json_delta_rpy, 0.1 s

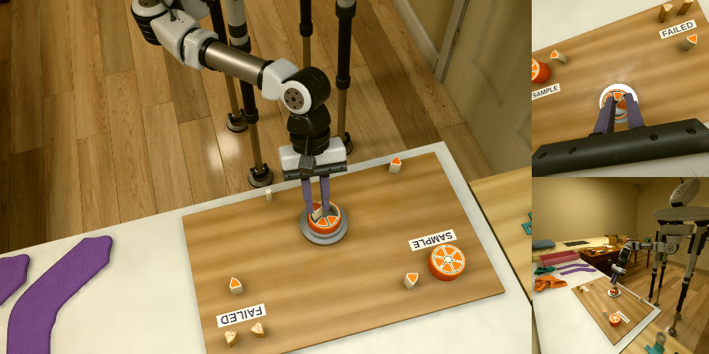R 731 -213 102, 46 -12 -88, -23 -97 0, 19. Camera 1145 -407 963, -50 13 -85, 37 92 -8

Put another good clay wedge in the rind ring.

{"arm": {"position": {"x": 0.5, "y": -0.3, "z": -5.8}, "rotation": {"roll": 0.0, "pitch": 0.0, "yaw": 0.5}, "grip": 0.16}}
